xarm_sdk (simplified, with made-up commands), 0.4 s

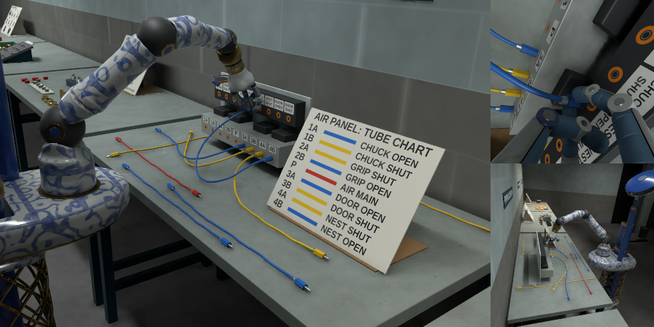R 678 19 193, 43 1 -90, 90 0 43, 19, tips 0 29 102, 13 1 144, -11 2 144. Base. Camera -276 -1269 609, 55 76 -36, 81 -58 2
arm.set_servo_cartesian([677.8, 18.8, 193.3, 154.4, -0.4, 90.0])
arm.set_gripper_position(114)
arm.move_thumb(0.0, 28.7, 102.3)
arm.move_index(12.5, 1.3, 144.4)
arm.move_middle(-11.1, 2.1, 143.7)
base.move(0.0, 0.0, 0.0)

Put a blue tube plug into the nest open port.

arm.set_servo_cartesian([680.8, 18.8, 193.0, 154.4, -0.3, 90.0])
arm.set_gripper_position(95)
arm.move_thumb(0.0, 28.5, 101.7)
arm.move_index(-9.6, 0.0, 132.3)
arm.move_middle(10.1, -0.1, 132.1)
